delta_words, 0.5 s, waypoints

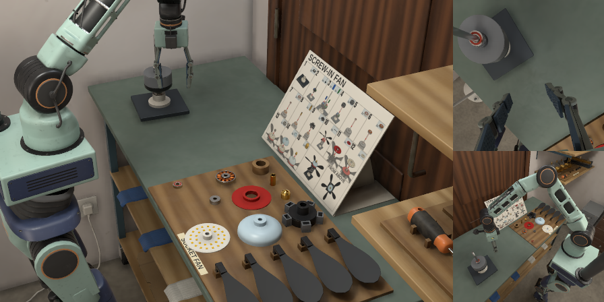R -164 961 1870, 0 100 1, 100 0 2, 72. Base. Camera 1122, 0 54 84, 100 1 0

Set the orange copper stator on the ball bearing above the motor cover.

R right 93 down 37 near 182 cw 15 B500500500
